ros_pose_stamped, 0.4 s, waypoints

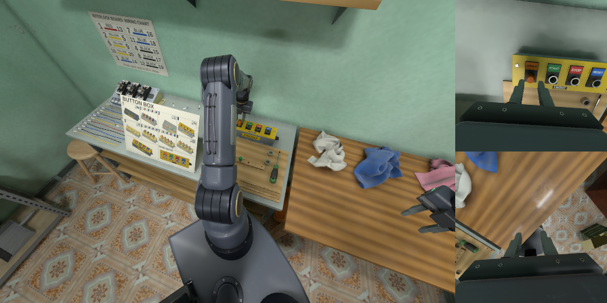R 523 -117 1036, 0 0 -100, -8 -100 0, 39. L 399 600 889, 0 0 -100, 64 -77 0, 28. Base. Head 60 55. Camera 10 64 1532, 29 49 -82, 86 -50 0
right_pose: {position: {x: 0.5234, y: -0.1168, z: 1.0364}, orientation: {x: -0.999, y: 0.038, z: 0.000, w: 0.001}}
right_gripper: {position: 0.0391}
left_pose: {position: {x: 0.3993, y: 0.5999, z: 0.8895}, orientation: {x: -0.940, y: -0.340, z: 0.000, w: 0.002}}
left_gripper: {position: 0.0280}
base: {forward: 0.0000, left: 0.0000, turn_left: 0.000}
head: {pan: 1.043, tilt: 0.964}

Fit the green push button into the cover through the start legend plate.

right_pose: {position: {x: 0.5233, y: -0.1176, z: 1.0369}, orientation: {x: -0.999, y: 0.033, z: 0.000, w: 0.000}}
left_pose: {position: {x: 0.3540, y: 0.5221, z: 0.9195}, orientation: {x: -0.941, y: -0.340, z: 0.003, w: -0.001}}
left_gripper: {position: 0.0310}
base: {forward: -0.0001, left: 0.0000, turn_left: 0.000}
